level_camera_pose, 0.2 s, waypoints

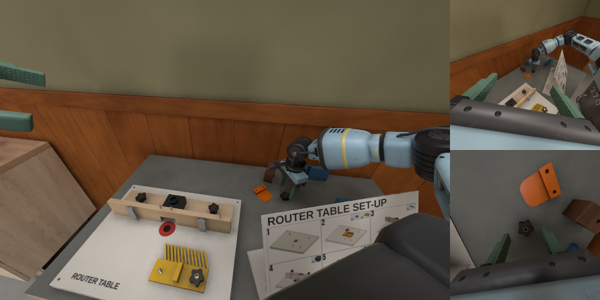R 258 533 473, 0 100 1, -29 -1 96, 62. L -263 68 221, 74 40 53, 49 21 -84, 110. Base. Camera 594, 0 57 82, 100 0 0
R564633368500600501471499596062 L434517305574540553549521416110 B500500500

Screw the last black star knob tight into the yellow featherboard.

R565640368499600501472499596062
